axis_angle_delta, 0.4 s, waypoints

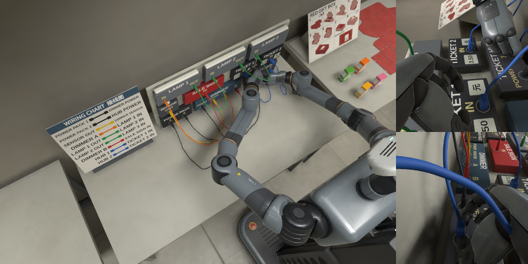R 742 -274 43, 85 5 -52, 9 97 23, 3, tips 16 35 107, 25 63 109, 6 45 64, -14 43 57. L 717 -126 188, 83 -8 -55, -5 97 -22, 15, tips 18 -25 108, 26 -68 109, 6 -44 75, -13 -40 67. Base. Camera 156 520 1279, 36 -23 -90, -54 -84 0

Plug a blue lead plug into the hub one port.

right position: 0.7 0.0 0.0; rotation: 0.01 -0.99 0.16 0.6; gripper: 0.0; thumb: 0.6 2.2 -1.3; index: -0.2 -2.1 -1.4; middle: 0.0 0.0 0.0; ring: 0.0 0.0 0.0
left position: 0.1 0.0 0.0; rotation: 0.54 0.84 0.02 0.5; gripper: 1.5; thumb: 0.0 0.0 0.0; index: 0.0 0.0 0.0; middle: 0.0 0.0 0.0; ring: 0.0 0.0 0.0
base: 0.0 0.0 0.0
